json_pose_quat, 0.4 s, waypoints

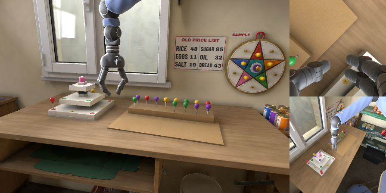R 708 -194 988, -2 2 -100, -58 81 2, 28, tips 0 -26 177, 15 25 178, -15 24 178. Base. Camera -104 -498 1196, 95 17 -26, 19 -98 2
{"arm": {"position": [0.708, -0.194, 0.988], "rotation": [0.007, 0.307, -0.952, -0.010], "gripper": 0.028, "thumb": [0.000, -0.026, 0.177], "index": [0.015, 0.025, 0.178], "middle": [-0.015, 0.024, 0.178]}, "base": [0.000, 0.000, 0.000]}

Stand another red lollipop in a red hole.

{"arm": {"position": [0.818, -0.321, 0.982], "rotation": [0.001, 0.448, -0.894, -0.006]}}
